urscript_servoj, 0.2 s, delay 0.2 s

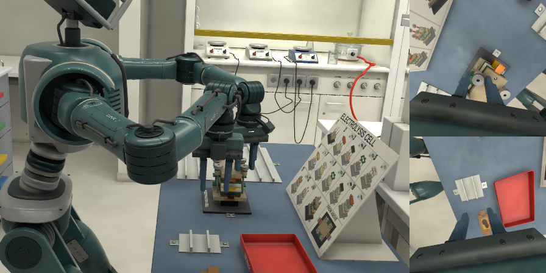R joints 82 66 -73 127 93 -99 -22, 356 -258 171, 0 0 -100, 99 -13 0, 42. L joints 90 11 -93 78 -89 87 170, 491 -4 125, 0 0 -100, -98 -21 0, 33. Torso joints 390. Base. Camera 128 -1343 619, 17 94 -29, 99 -16 5
servoj([1.4240, 1.1561, -1.2815, 2.2098, 1.6209, -1.7312, -0.3874]) # right
rq_move(158) # right
servoj([1.5753, 0.1836, -1.6186, 1.3675, -1.5591, 1.5252, 2.9639]) # left
rq_move(179) # left
set_torso([0.390])
set_base([0.000, 0.000, 0.0000])

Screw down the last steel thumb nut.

servoj([1.5751, 0.1831, -1.6184, 1.3666, -1.5590, 1.5254, 2.9636]) # left
rq_move(252) # left
set_base([0.000, 0.000, -0.0003])
